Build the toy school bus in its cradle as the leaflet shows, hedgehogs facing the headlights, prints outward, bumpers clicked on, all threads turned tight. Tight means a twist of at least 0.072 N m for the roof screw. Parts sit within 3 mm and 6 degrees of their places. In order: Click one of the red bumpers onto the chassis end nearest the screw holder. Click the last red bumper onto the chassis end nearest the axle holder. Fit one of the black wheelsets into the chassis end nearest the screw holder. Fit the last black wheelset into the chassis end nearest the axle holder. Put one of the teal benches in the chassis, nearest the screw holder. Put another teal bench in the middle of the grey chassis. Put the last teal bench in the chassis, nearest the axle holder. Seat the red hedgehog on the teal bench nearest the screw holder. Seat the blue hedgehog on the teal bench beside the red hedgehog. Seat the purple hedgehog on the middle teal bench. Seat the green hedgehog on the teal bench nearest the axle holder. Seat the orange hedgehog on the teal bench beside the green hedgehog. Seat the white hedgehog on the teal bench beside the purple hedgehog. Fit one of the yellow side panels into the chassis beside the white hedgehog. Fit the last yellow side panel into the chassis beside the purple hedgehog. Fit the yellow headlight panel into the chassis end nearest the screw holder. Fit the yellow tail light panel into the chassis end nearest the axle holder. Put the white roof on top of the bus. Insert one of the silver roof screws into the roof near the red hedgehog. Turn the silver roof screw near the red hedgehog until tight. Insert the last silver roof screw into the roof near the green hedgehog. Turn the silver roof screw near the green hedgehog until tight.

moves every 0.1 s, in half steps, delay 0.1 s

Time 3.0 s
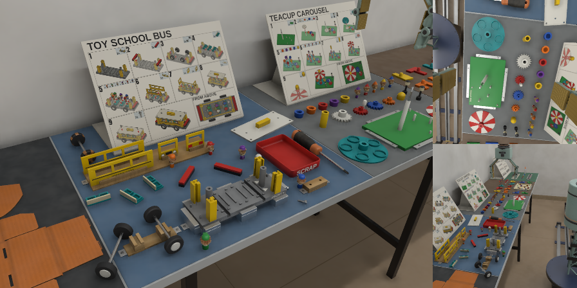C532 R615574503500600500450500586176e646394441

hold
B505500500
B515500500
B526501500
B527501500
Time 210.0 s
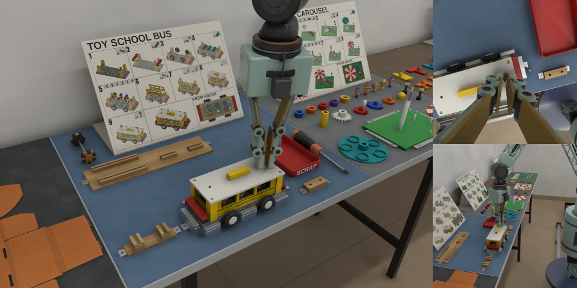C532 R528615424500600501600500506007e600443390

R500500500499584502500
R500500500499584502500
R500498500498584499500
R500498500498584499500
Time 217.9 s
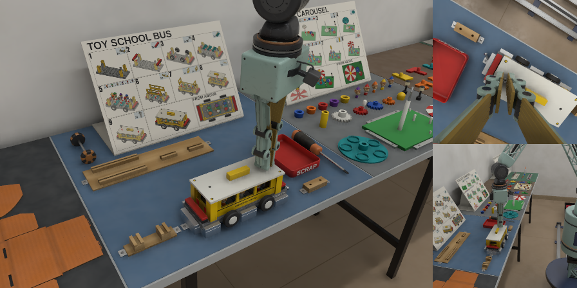C532 R528615424500600500439500420007e600443390

R500500500500566500500
R500500500500582500500
R500500500500584500500
R500500500500584500500
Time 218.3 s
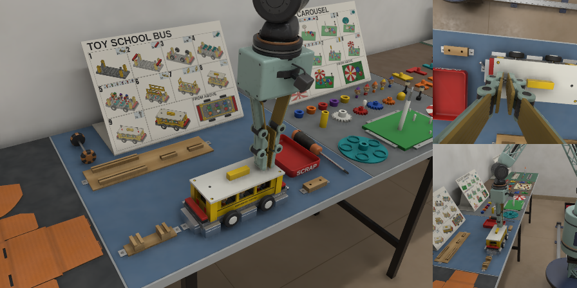C532 R528615424500600500409500458007e600443390

R500500500500584500500
R500500500500584500500
R500500500500584500500
R500500500498584499500
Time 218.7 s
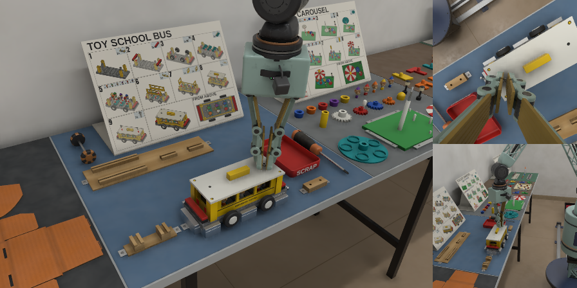C532 R528616424500600501402500519007e600443390

R502500501498584499500
R502500501500584500500
R500500500500584500500
R500500500500584500500
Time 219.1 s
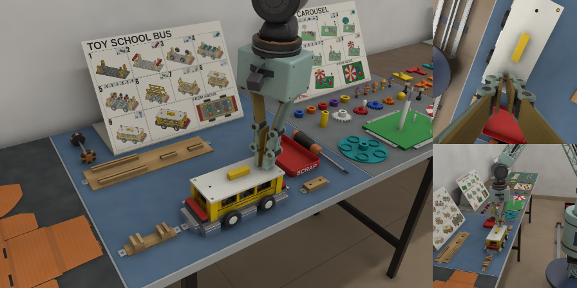C532 R528616424500600500431500573007e600443390

R500500500500584500500
R500500500500584500500
R500500500499584502500
R500500500499584502500
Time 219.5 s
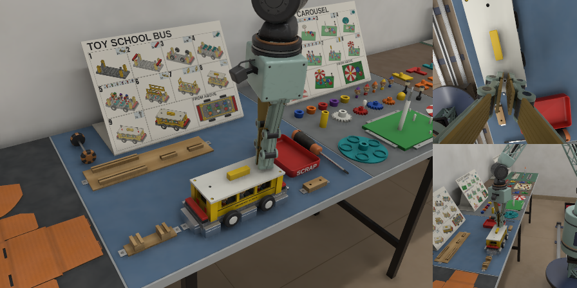C532 R528616424500600500487500599007e600443390

R500500500500584500500
R500500500499584497500
R500500500498584499500
R501498498499584502500
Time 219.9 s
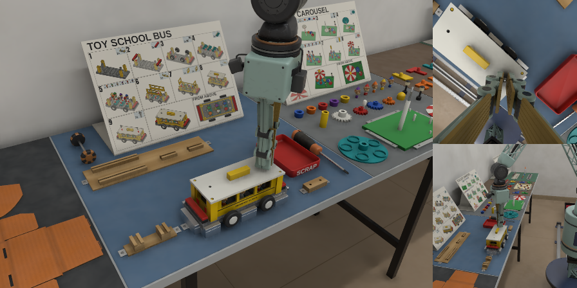C532 R528616424500600500548500588007e600443390

R501498498499584502500
R501500498500584500500
R500500500498584499500
R500500500498584499500
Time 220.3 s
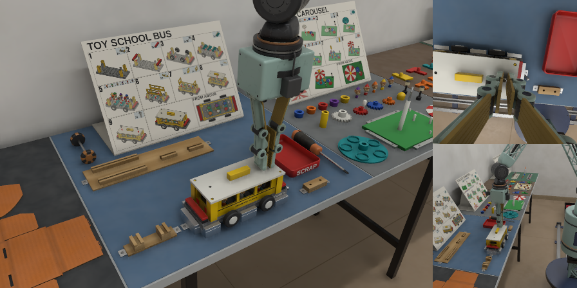C532 R528616424500600500590500544007e600443390

R500500500500584500500
R501498498500584500500
R499498497500584500500
R498500499499584502500
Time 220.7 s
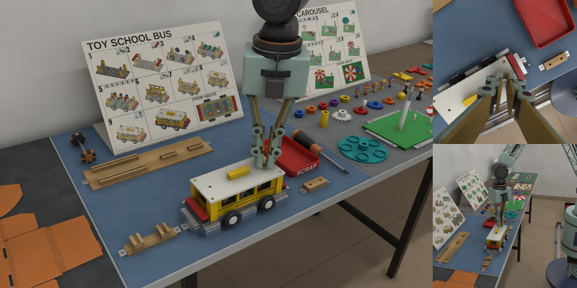C532 R528616424500600501598500483007e600443390

R498500499499584502500
R500498500500584500500
R500498500500584500500
R500498500500584500500
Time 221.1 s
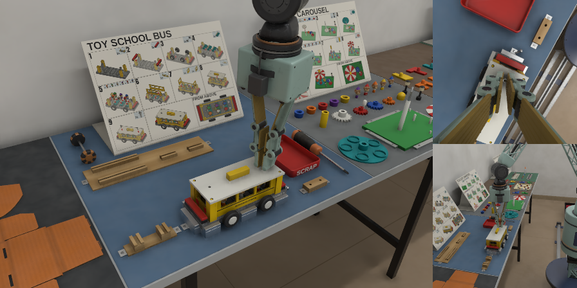C532 R528616424500600501569500428007e600443390

R500500500499584502500
R500498500499584502500
R500498500500584500500
R500498500498584499500
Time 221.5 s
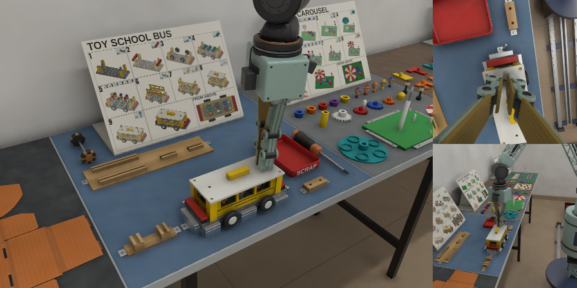C532 R528616424499600500514500401007e600443390

R500498500500566500500
R500498500500534500500
hold
hold
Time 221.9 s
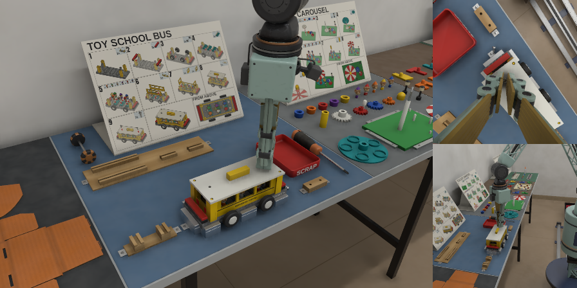C532 R528616424500600500476500403007e600443390

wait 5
R500496500500500500510
R500496500500500500505
hold
hold
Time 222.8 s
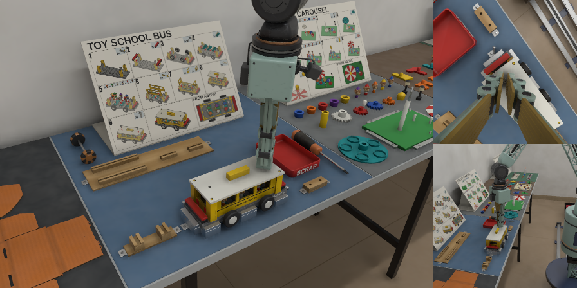C532 R528615424500600500476500403009e600443390

R500500500500482500500
R500502500500450500500
R500502500500426500500
R500500500500418500500
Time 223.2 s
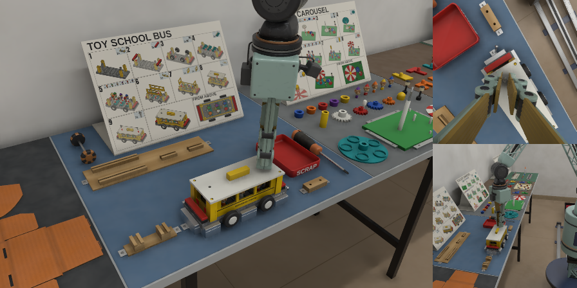C532 R528615424500600500493500400012e600443390

R500500500500418500500
R500500500500420500500
R500500500500420500500
R502500501500420500500
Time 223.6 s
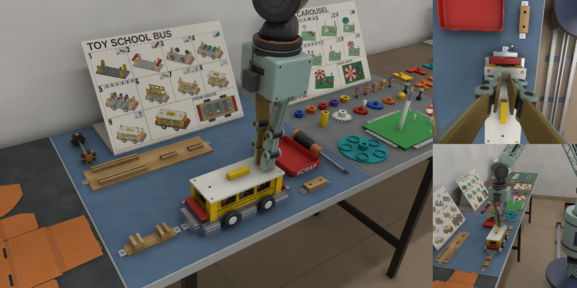C532 R528615424500600500551501414012e600443390

R500500500500418500500
R500500500500418500500
R500500500500418500500
R500500500500420500500
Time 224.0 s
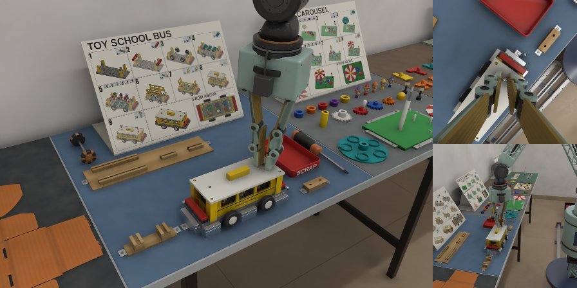C532 R528615424499600500591501458012e600443390

R500500500500420500500
R500500500500420500500
R500500500500420500500
R500500500500420500500
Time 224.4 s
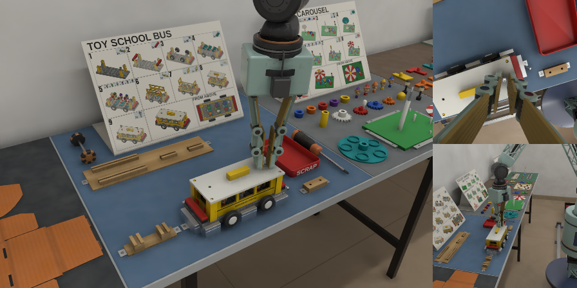C532 R528615424499600500599501517012e600443390

R500500500501420498500
R500500500502418501500
R500500500500418500500
R502498501500418500500
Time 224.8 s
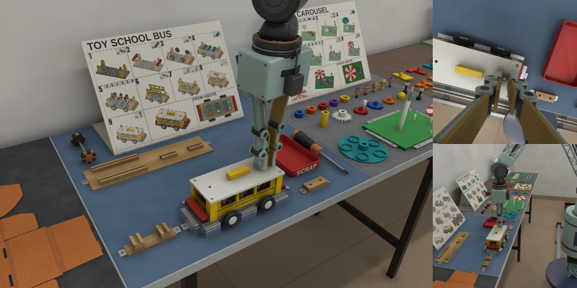C532 R528615424500600500572500569012e600443390

R498500499500420500500
R500500500500420500500
R500500500500420500500
R500500500500420500500
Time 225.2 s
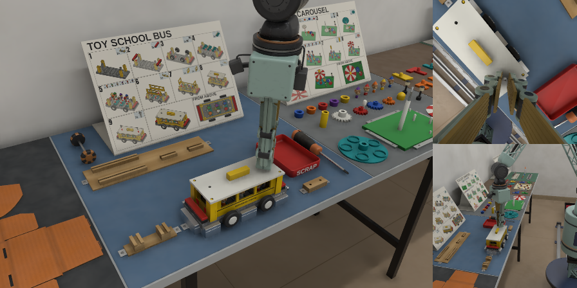C532 R528615424500600500520500598012e600443390

R500500500502420501500
R500500500502420501500
R500500500500418500500
R500500500500418500500
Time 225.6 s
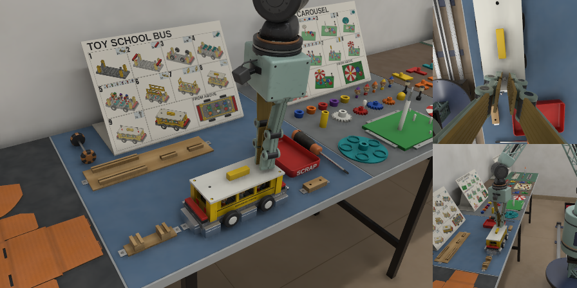C532 R528615424500600500461500592012e600443390

R500500500500420500500
R500500500500420500500
R499500502500420500500
R500500500500420500500
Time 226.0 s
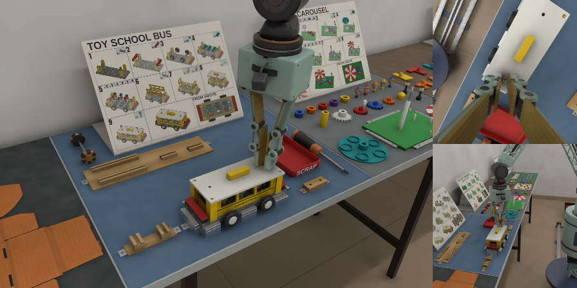C532 R528615424500600500415500553012e600443390

R501500498502418501500
R500500500502418501500
R500500500500420500500
R500500500500420500500
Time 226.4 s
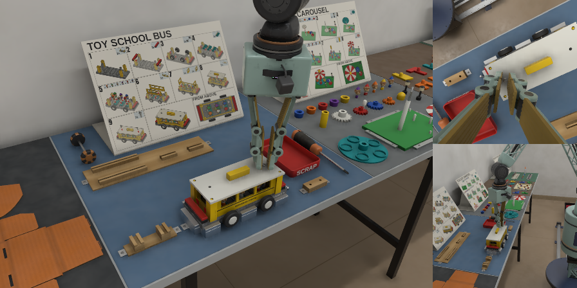C532 R528615424499600500400499496012e600443390

R500500500500420500500
R500500500500418500500
R499500502500418500500
R500500500500438500500
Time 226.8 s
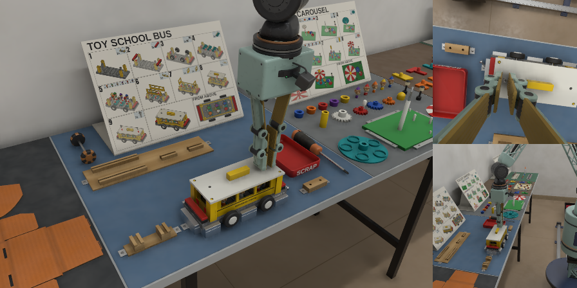C532 R528615424500600500420500440012e600443390

R500500500500470500500
hold
R500500500
hold
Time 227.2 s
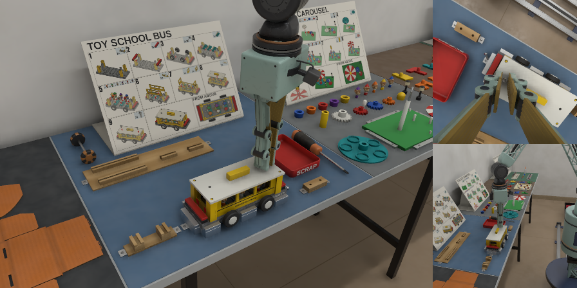C532 R528615424500600500440500420012e600443390

R500500500500500500488
hold
R500500500
hold
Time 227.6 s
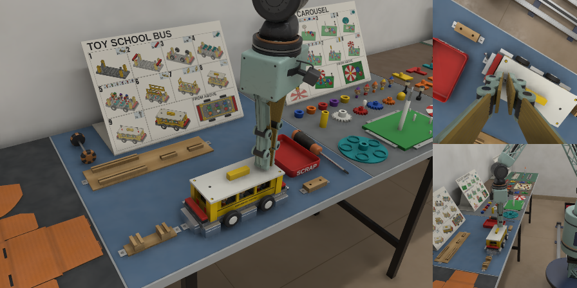C532 R528615424500600500440500420008e600443390

hold
hold
R500500500500518500500
R500500500500550500500
R500500500500574500500
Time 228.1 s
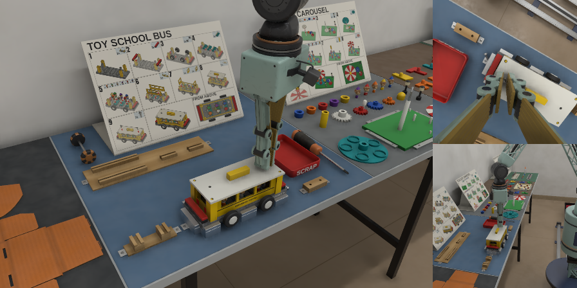C532 R528615424500600500436500423007e600443390

R500500500500580500500
R500500500500580500500
R500500500500582500500
R500500500500582500500
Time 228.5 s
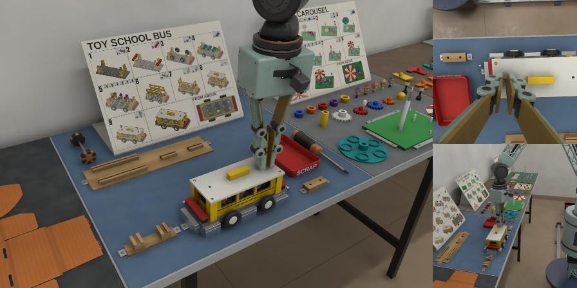C532 R528615424500600500405500469007e600443390

R500500500500580500500
R500500500500580500500
R502500501500582500500
R502500501500582500500
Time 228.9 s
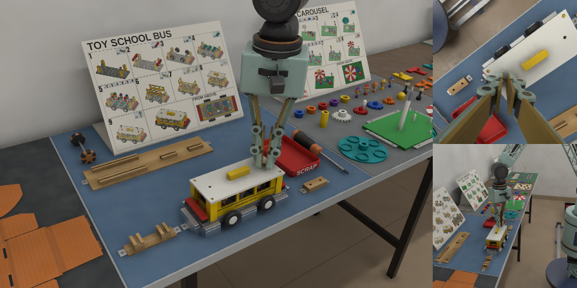C532 R528615424500600500404500528007e600443390

R500500500500580500500
R500500500500580500500
R500500500500580500500
R500500500499582502500
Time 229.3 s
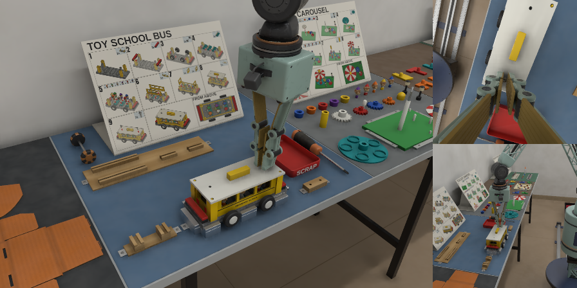C532 R528615424500600501437499578007e600443390

R500500500499582502500
R500500500498580499500
R500500500498580499500
R500500500500580500500
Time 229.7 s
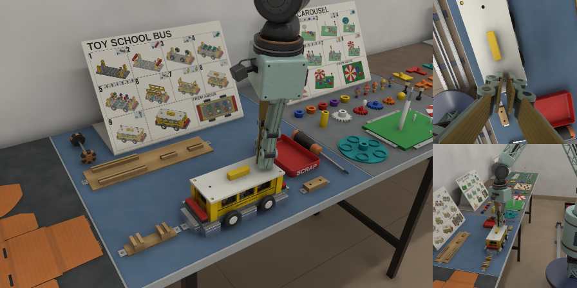C532 R528615424499600500493500600007e600443390

R501500498499582502500
R500498500500580500500
R500498500498580499500
R500498500498580499500
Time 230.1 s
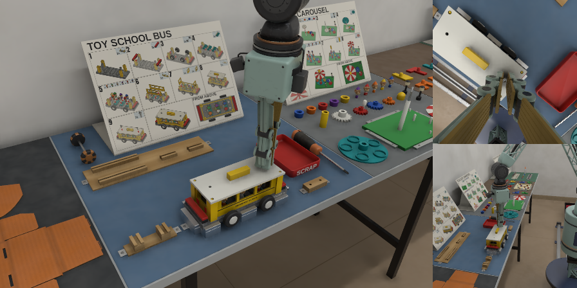C532 R528615424499600500551500586007e600443390

R501500498500582500500
R501498498500582500500
R501498498500582500500
R500500500497582501500
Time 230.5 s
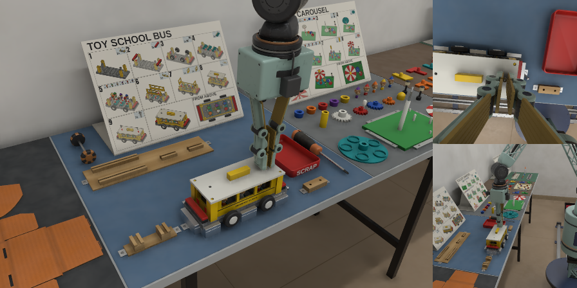C532 R528615424500600501591500542007e600443390

R500500500497580501500
R500500500500580500500
R501498498500580500500
R501498498500582500500
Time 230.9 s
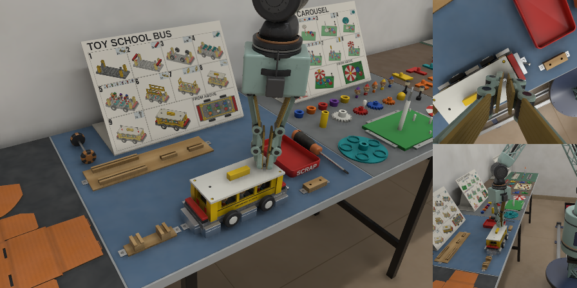C532 R528615424500600500599500484007e600443390

R500498500500582500500
R498498499500580500500
R500498500500580500500
R500500500499580502500
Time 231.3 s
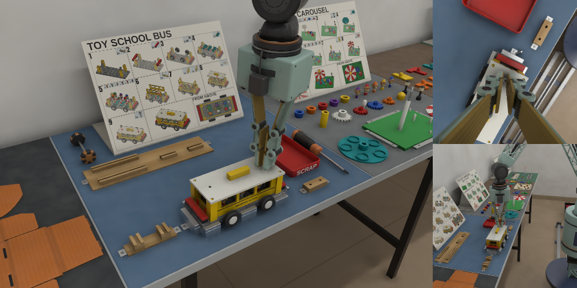C532 R528615424500600500572500430007e600443390

R500500500499582502500
R500498500500582500500
R500498500500580500500
R500498500500580500500
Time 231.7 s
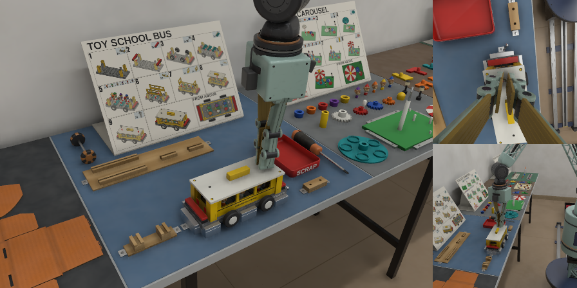C532 R528615424499600500519500402007e600443390

R500498500500564500500
R500498500500532500500
hold
hold
